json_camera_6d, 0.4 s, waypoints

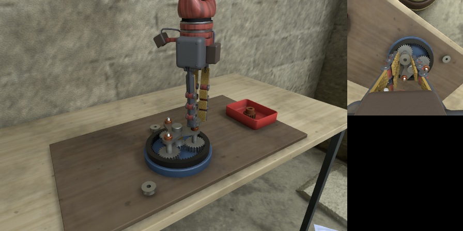R 49 0 524, 3 89 46, -42 43 -80, 27. Base. Camera 367, -3 -89 -46
{"arm": {"position": [0.049, 0.000, 0.524], "rotation": [0.906, 0.174, -0.386, -0.423, 0.430, -0.798], "gripper": 0.027}, "base": [0.000, 0.000, 0.000]}

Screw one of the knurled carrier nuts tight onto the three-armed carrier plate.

{"arm": {"position": [0.049, -0.001, 0.524], "rotation": [0.999, -0.037, 0.012, 0.028, 0.467, -0.884], "gripper": 0.037}, "base": [0.001, 0.000, 0.000]}
